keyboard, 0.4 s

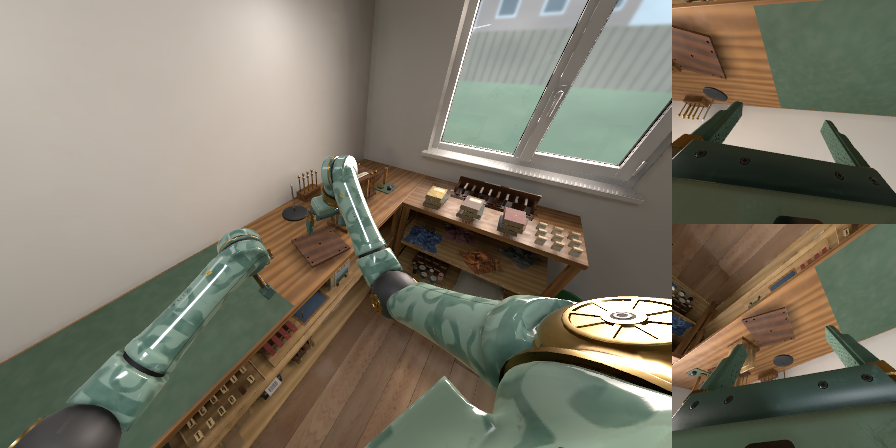R -26 418 546, -17 94 29, -86 1 -52, 110. L -246 458 399, -36 79 50, -81 0 -59, 110. Base. Head -31 37. Camera 1563, 0 61 79, 100 0 0

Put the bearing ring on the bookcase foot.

B 28 -36 -0.5
